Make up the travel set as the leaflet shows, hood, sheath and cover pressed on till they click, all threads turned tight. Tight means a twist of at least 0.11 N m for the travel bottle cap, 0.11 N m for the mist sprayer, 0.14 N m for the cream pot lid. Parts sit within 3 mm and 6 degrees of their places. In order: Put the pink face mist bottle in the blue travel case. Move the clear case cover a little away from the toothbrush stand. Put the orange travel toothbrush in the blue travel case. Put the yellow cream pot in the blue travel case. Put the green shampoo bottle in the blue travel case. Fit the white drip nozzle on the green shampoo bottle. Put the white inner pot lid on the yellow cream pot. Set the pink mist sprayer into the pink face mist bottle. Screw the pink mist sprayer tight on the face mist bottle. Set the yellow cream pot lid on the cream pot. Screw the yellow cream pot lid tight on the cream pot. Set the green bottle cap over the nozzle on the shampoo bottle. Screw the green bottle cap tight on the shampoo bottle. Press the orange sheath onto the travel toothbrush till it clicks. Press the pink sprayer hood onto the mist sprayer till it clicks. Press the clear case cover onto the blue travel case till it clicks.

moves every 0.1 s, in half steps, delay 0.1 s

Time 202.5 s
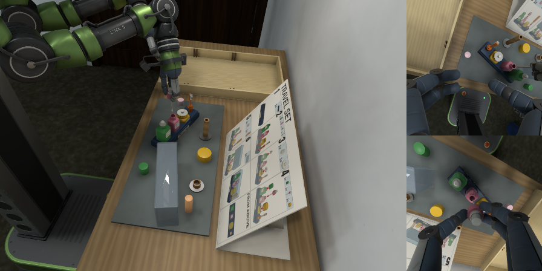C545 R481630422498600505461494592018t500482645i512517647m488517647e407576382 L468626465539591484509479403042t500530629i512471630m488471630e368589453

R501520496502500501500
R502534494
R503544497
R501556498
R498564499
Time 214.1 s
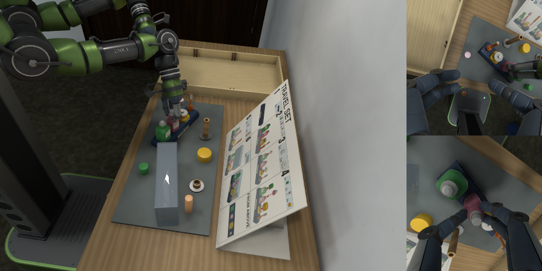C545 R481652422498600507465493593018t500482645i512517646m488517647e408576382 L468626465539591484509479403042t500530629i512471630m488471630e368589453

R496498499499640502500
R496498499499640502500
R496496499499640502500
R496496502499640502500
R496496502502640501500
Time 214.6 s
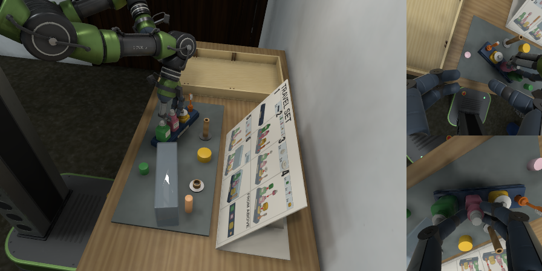C545 R480652422505600506558493581018t500482645i512517646m488517647e420566387 L468626465539591484509479403042t500530629i512471630m488471630e368589453

R497498500502640501500
R497498500502640501500
R499500502502638501500
R499502502502640501500
R499502502502640501500
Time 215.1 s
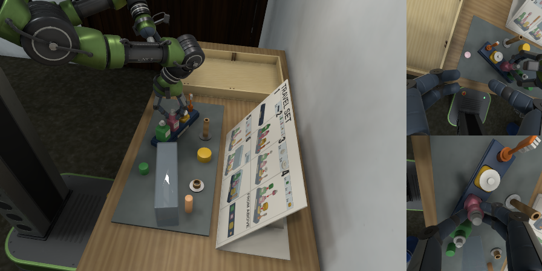C545 R480653423508600500600492498018t500482645i512517647m488517647e423566383 L468626465539591484509479403042t500530629i512471630m488471630e368589453

R500500500502640501500
R500500500502636501500
R500500500502622501500
R498500499502606501500
R498502499503592500500
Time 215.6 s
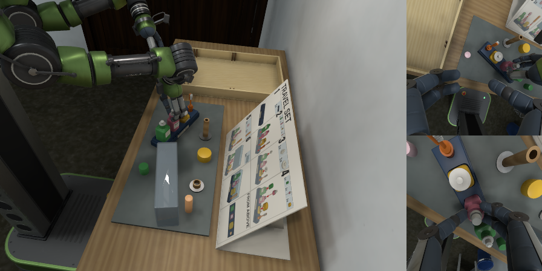C545 R481653423504600494558493419018t500482645i512517646m488517646e415575374 L468626465539591484509478403042t500530629i512471630m488471630e368589453

R500502497503586500500
R500502497501584498500
R500502497501584498500
R500502497500584500500
R501502498500580500500
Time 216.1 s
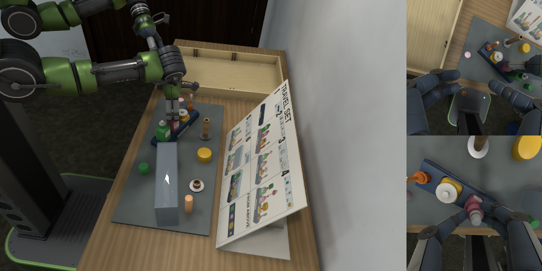C545 R481653423500600494502494400018t500482645i512517646m488517646e406580370 L468626465539591484509479403042t500530629i512471630m488471630e368589453

R498498499500490500500
hold
hold
hold
hold
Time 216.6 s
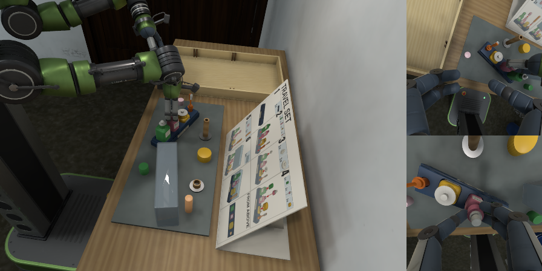C545 R481653423500600494499494400018t500482645i512516646m488517646e405581370 L468626465539591484509479403042t500530629i512471630m488471630e368589453

R498502499500500500500
R500504500501506498500t500518493i500486494m500483494
R502504501501514498500t500524489i500481492m500478491
R500504500500522500500t500524488i500481491
R500502500500526500500t500524488m500478490
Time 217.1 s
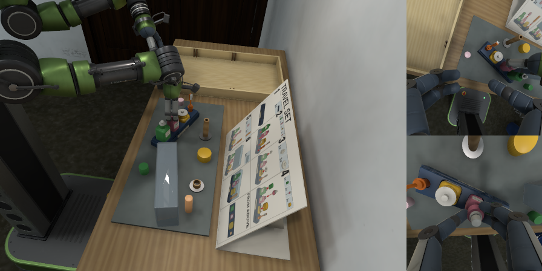C545 R481653423500600494496494400017t500483644i512516646m488517646e405581370 L468626465539591484509479403042t500530629i512471630m488471630e368589453

R500502500500528500500i500481492
R500502500500528500500
R498502499500528500500
R498502499501524498500
R498498499500498500500
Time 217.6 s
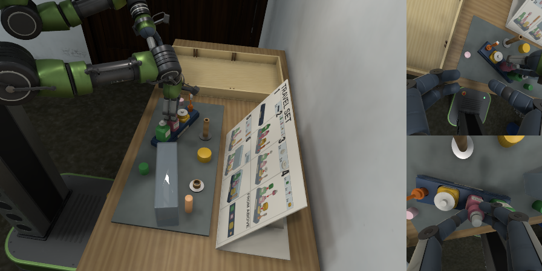C545 R481653423498600494478493403017t500483644i512516646m488518646e403582369 L468626465539591484509479403042t500530629i512471630m488471630e368589453

hold
hold
hold
hold
R497500500501482498500
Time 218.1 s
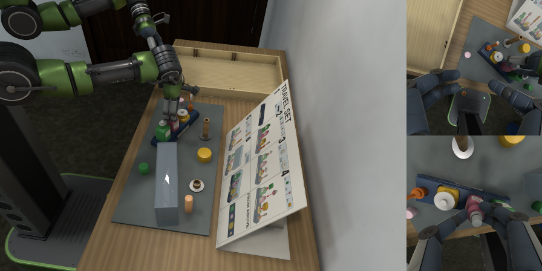C545 R481653423498600493481493402017t500483644i512516646m488518646e404582369 L468626465539591484509479403042t500530629i512471630m488471630e368589453

R497500500501466498500
R497500500500466500500
R498500499500478500500
hold
hold
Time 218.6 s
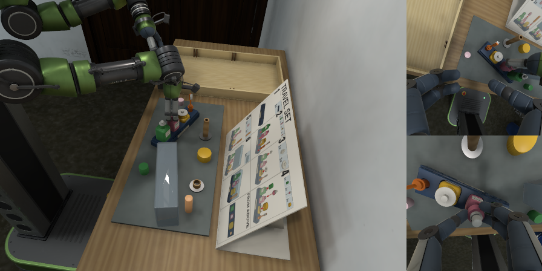C545 R481653423500600493497493400017t500483644i512516646m488517646e405581370 L468626465539591484509479403042t500530629i512471630m488471630e368589453

R497498500
hold
Lt500502503i500498503m500498503
Lt500512511i500489510m500489510
Lt500528516i500473516m500473516
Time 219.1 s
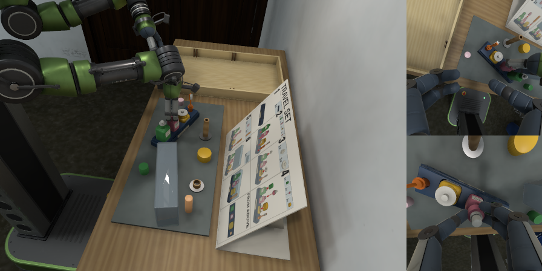C545 R481653423500600493498493400017t500483644i512516646m488517646e405581370 L468626465539591484509479403045t500531631i512470632m488470632e368589453

Lt500537513i500467513m500467513
Lt500531506i500472507m500472507
hold
Lt500508499i500490499m500490499
Rt500523490m500477490
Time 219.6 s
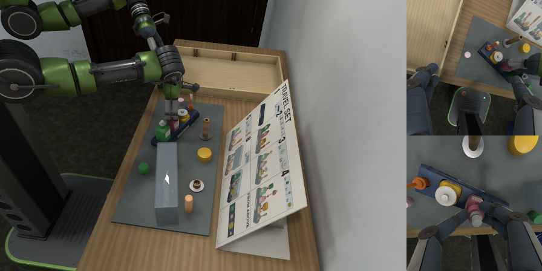C545 R481653423500600493498493400017t500483644i512516646m488517646e405581370 L468626465539591484509479403125t500573646i512431648m488431648e368589453

hold
Rt500512496i500490497m500488496 Lt500491500i500508500m500508500
Rt500500499i500500501m500500501 Lt500488500i500512500m500512500
R498500499t500499500i500501500m500502500 Lt500489500i500512500m500511500
Rt500498500i500502500m500503500 Lt500489499i500511499m500510499
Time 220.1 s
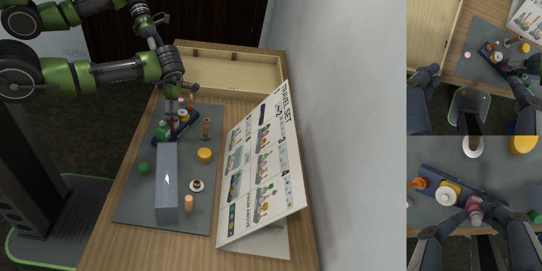C545 R481653423500600493498493400019t500481645i512517647m488518647e405581370 L468626465539591484509479403112t500565646i512437647m488437647e368589453

Rt500497499i500503499m500503499 Lt500489500i500511500m500510500
Rt500497500i500503500m500503500 Lt500489500i500512500m500511500
R498490499i500503500m500502500 Lt500488500i500512500m500512500
R497472497t500498501i500503500m500502500 Lt500488500i500512500m500511500
R494448485503502497500t500498501 L504500485t500488500i500510500m500511500
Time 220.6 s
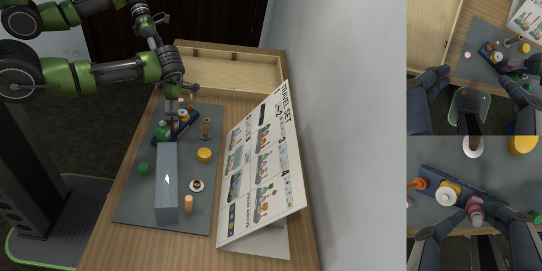C545 R481653423500600493498493400027t500478644i512521646m488522647e405581370 L468626465539591484509479403078t500549646i512454647m488453647e368589453

R486424463506504492500t500498501i500502500 L518502463503502500500t500495500i500505500m500505500
R474418424510506485500m500501500 L536508431506502499500t500495500i500504500m500505500
R457430382515510476500t500499500 L555512398508504499500m500502500
R447446347517514470500t500499500 L569518373507504501500t500494499i500505499m500504499
R439460328518516466500 L577524359507504504500t500498500i500501500m500502500
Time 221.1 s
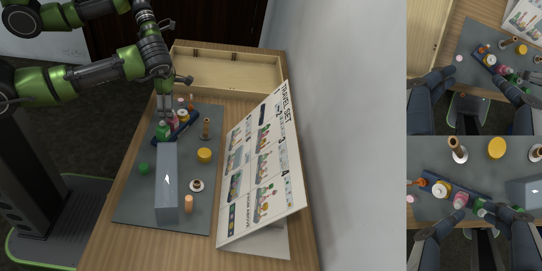C545 R478639411509600499493500400031t500476645i512523646m488524647e395586362 L475628455539591486508482402060t500539646i512462647m488461647e368590456

R439466323515516466500 L581530351506504508500t500501500m500501500
R439470323513516469500 L584534351506504515500
R440472324510518472500 L582540353508504522500i500499500
R439474326508518475500 L583546356510502529500
R440474324505520478500 L583556358513502531500
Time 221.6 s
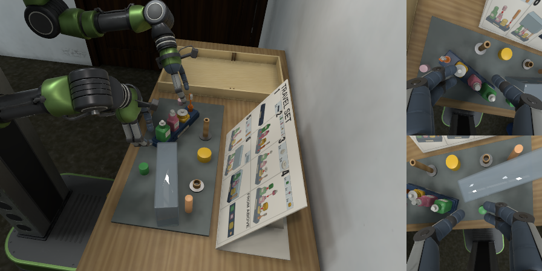C545 R466632376531595507484513402031t500475645i512523646m488524647e363591350 L491635426529595491507488401059t500539645i512463647m488463647e385591460

R440476324503520484500 L580566361515502535500
R444476329503520490500 L572576375516502534500
R446480339504518493500 L561586395513500531500
R450482353504516495500 L549592416512500526500
R457486376505514497500 L531588443509500518500
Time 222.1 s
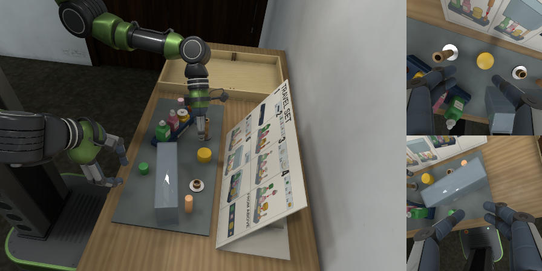C545 R456628342541591506473519406031t500475645i512523646m488524647e350589358 L506650400506600501507500400059t500539645i512463646m488463647e417583448

R465488401504512498500 L517574467
R477492437503508500500 L505548488502500504500
L500524497
hold
hold
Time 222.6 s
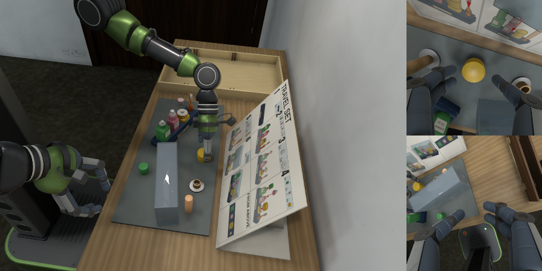C545 R450626326542590506467522408031t500475645i512523646m488524647e355589361 L509662394500600504507504400059t500539645i512463646m488463647e433573440

hold
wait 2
R499500502
R499500504 L497496503
hold
hold
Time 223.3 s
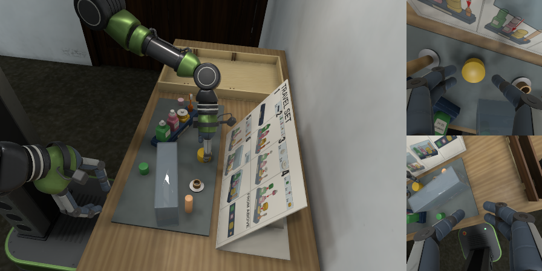C545 R450626326542591506467521408031t500475645i512523646m488524647e355589361 L509662394500600504507504400059t500539645i512463646m488463647e433573439

L499498502
hold
hold
L499502502t500499500i500501500m500501500
L497514503t500498500
L497528503t500495500i500504500m500504500
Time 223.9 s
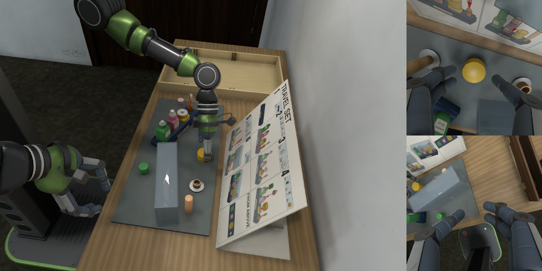C545 R450626326542591506467521408031t500475645i512523646m488524647e355589361 L509662395500600504507504400059t500539645i512463646m488463647e433573440

L497534503t500499500i500501500m500501500
L499532502t500496500i500504500m500504500
L499520502t500499500i500501500m500501500
Lt500496500i500503500m500503500
Lt500501500i500501500m500501500
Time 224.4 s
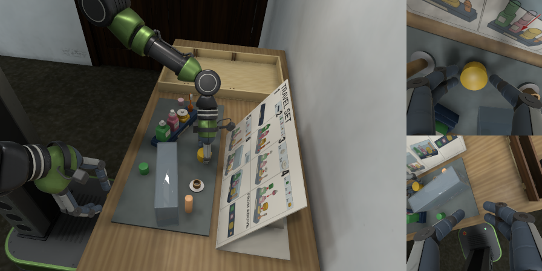C545 R451626326542591506467521408031t500475645i512523646m488524647e355589361 L509668395500600504507504400052t500534646i512466647m488466647e438569438

Lt500501500m500500499
Li500499500m500499500
hold
L499500502t500495500i500505500m500504500
Li500505500m500505500
Lt500495500i500505500m500505500
Lt500495500i500505500m500505500
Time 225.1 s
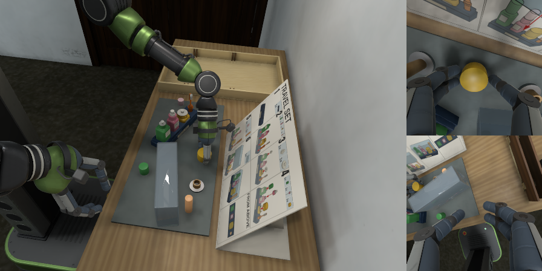C545 R450626326542591506467521408031t500475645i512523646m488524647e355589361 L509669395500600504507504400045t500531646i512469647m488469646e438568438

Lt500495500i500505500m500505500
Lt500500499i500505500m500499500
Lt500495498i500503499m500503499
Lt500490497i500506498m500507498
Lt500485496i500509497m500511497
